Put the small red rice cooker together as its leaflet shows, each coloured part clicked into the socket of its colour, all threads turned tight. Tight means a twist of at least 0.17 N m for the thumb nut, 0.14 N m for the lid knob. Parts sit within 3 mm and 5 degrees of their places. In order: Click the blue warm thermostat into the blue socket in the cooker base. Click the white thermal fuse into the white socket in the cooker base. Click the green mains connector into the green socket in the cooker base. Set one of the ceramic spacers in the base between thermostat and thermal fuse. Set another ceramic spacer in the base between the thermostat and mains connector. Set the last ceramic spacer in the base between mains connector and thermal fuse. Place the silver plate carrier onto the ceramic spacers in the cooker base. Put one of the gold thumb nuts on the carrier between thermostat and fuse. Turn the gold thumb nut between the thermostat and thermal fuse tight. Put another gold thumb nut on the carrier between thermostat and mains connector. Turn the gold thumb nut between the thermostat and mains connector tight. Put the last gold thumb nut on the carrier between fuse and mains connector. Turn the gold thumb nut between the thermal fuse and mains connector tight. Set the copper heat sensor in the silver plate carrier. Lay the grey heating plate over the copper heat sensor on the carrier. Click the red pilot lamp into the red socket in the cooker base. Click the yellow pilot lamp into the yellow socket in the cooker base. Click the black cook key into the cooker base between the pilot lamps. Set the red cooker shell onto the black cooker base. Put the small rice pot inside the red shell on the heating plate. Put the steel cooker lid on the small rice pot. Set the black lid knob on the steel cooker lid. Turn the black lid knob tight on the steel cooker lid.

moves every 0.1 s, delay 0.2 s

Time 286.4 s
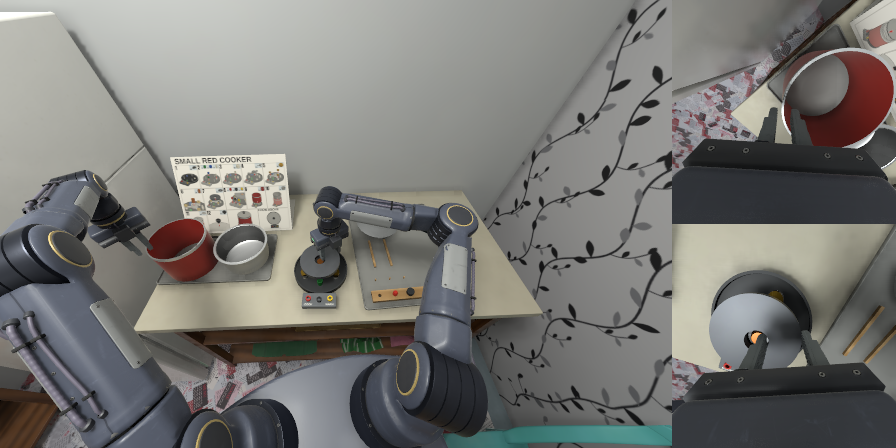C547 R494657360500600500585500553050e571601342 L356637350500600500567500574019e401561288 E486547

R500501499
hold
hold
hold
R501500499500500500510
R501500499500500500508
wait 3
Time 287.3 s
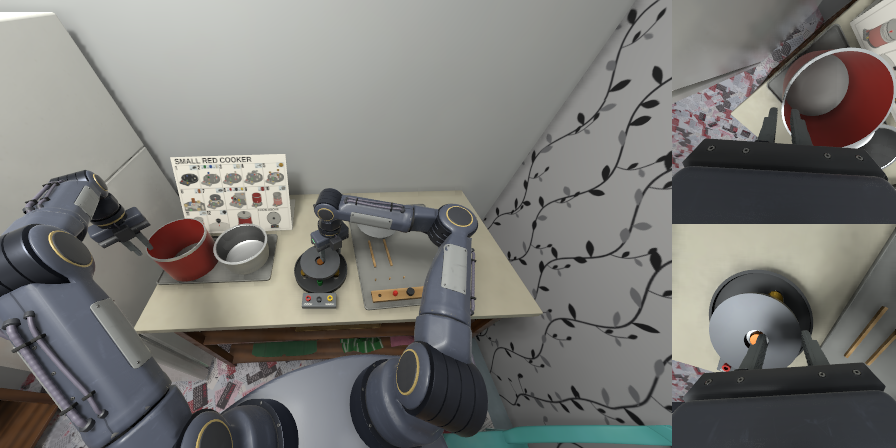C547 R494658360500600500585500553050e571602342 L356637350500600500567500574019e401561288 E486547

hold
R500500499
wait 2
R501492499e500500500
R504483497500501500500e503494498
R517481490500506500500e516489492
R532485483500511500500e530489485
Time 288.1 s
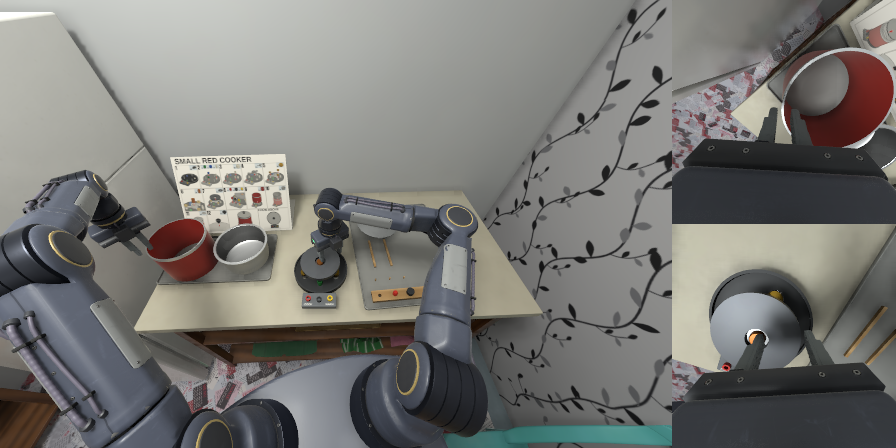C547 R495657360500600500585500553058e571602342 L356637350500600500567500574019e401561288 E486547

R541491478500513500500e538493480
R542496476500514500500e540494476
R545500475500515500500e542494471
R546502475500516500500e541495467
R544503475499515500500e539496464
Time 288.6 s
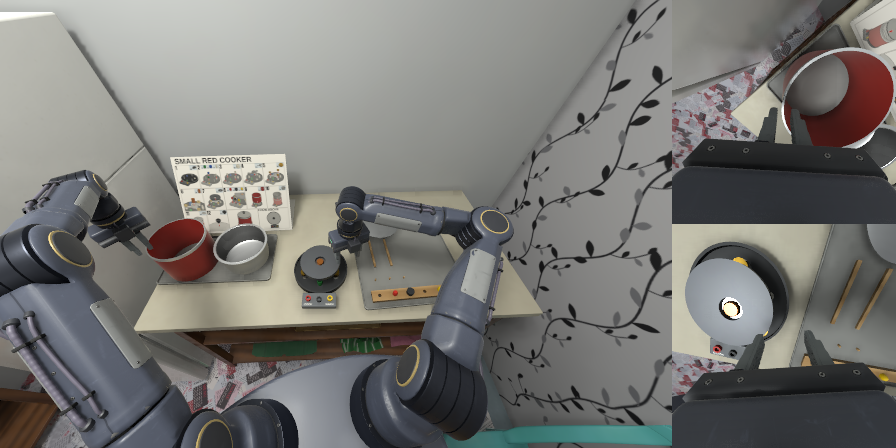C547 R511650351500600500593500536058e587597333 L356636350500600500567500574019e401561288 E486547

R543504475499515500500e537497461
R540505478500514499500e534499461
R538508479500513499500
R534513480500511500500
R528516484500509500500
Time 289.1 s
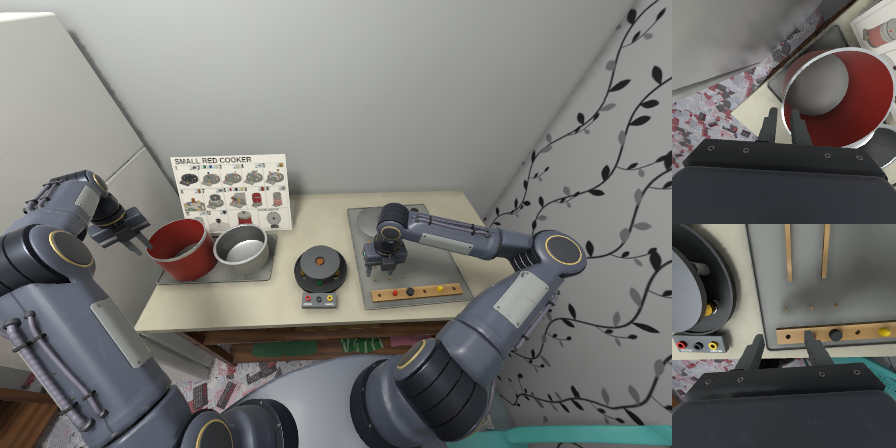C547 R534653338500600500600500508058e608595313 L356637350500600500567500574019e400561288 E486547

R517516490500506500500
R507514495499503500500e505511495
R502509498
R501505499
hold
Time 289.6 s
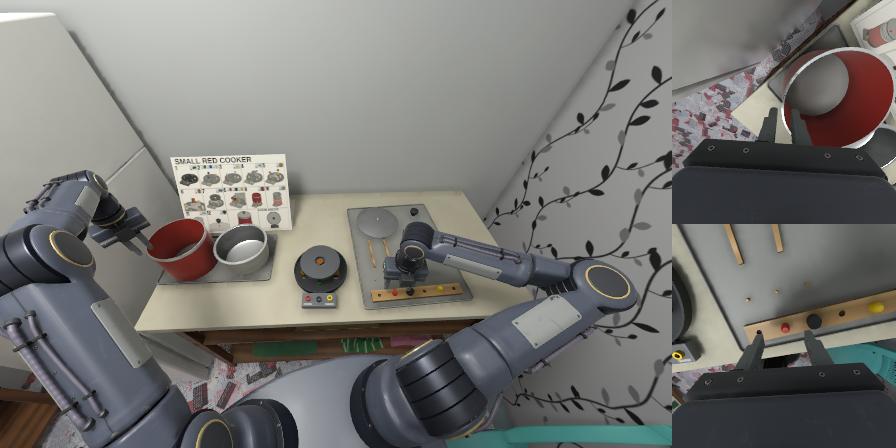C547 R546661332499600500600501493058e617598299 L355637350500600500567500574019e400561288 E486547

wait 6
R500499499500500500472
hold
hold
hold
hold
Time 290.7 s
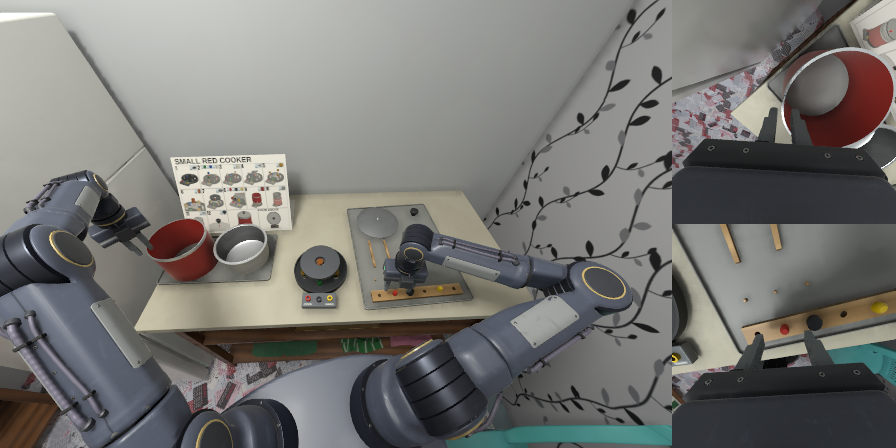C547 R546662332500600500600500493058e618599299 L355637350500600500567500574019e400561288 E486547

R500500499
hold
hold
R500504499
R500512499
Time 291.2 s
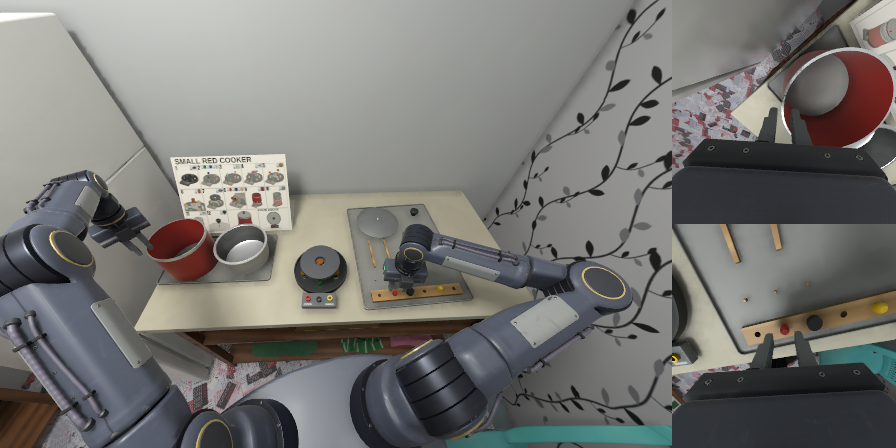C547 R546662332500600500600500493030e618599299 L355637350500600500567500574019e400561288 E486547

R501517499
R501517499
R500512499e501510502
R500506499
hold
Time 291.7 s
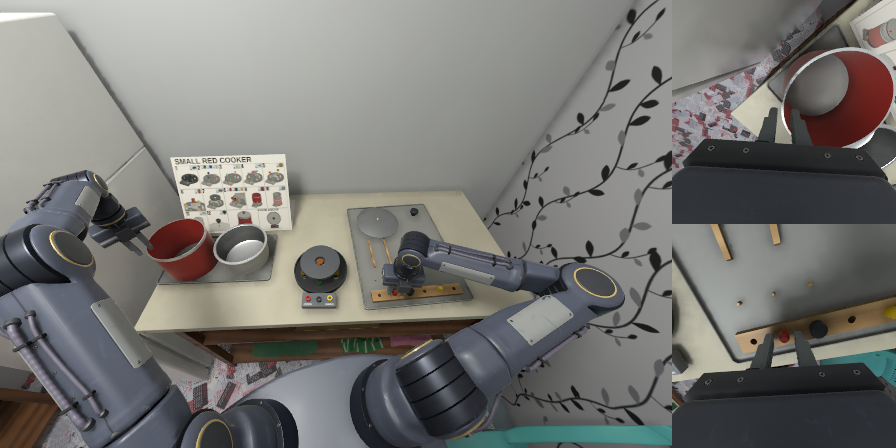C547 R547669331500600499600500493030e618602300 L355637350500600500567500574019e400561288 E486547

hold
R500499499501500500470
hold
hold
hold
hold
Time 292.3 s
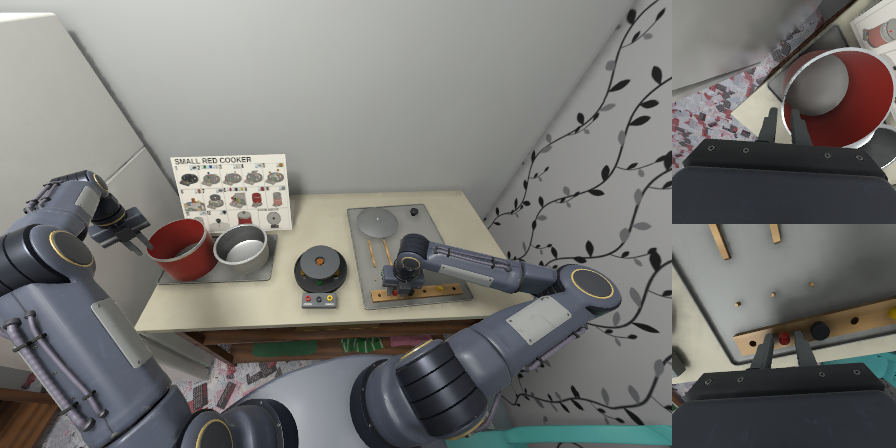C547 R547670331500600500600500493030e618604300 L355637350500600500567500574019e400561288 E486547

hold
R500499499
R500494499
R499487499
R491482499500497500500
